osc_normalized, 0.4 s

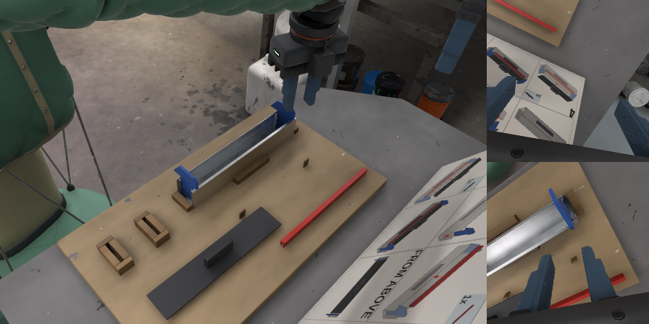R 673 211 129, 0 0 -100, 52 86 0, 31. L 858 267 282, 0 0 -100, 0 100 0, 110. Camera 868 -311 581, -33 58 -75, 85 53 5

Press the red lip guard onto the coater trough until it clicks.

[0.193, -0.157, 0.024, 0.003, -0.005, -0.457, 0.43, 0.000, -0.001, 0.000, 0.000, 0.000, 0.000, -1.00]
